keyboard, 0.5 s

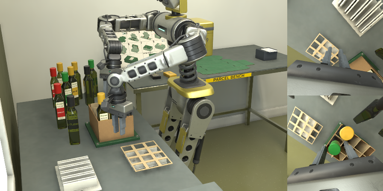R -151 547 1464, -7 98 -20, -93 1 37, 56. L -109 600 1223, 0 100 0, -76 0 65, 22. Base. Camera 1522, -1 35 94, 100 3 0

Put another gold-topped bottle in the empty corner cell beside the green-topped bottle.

R> r31
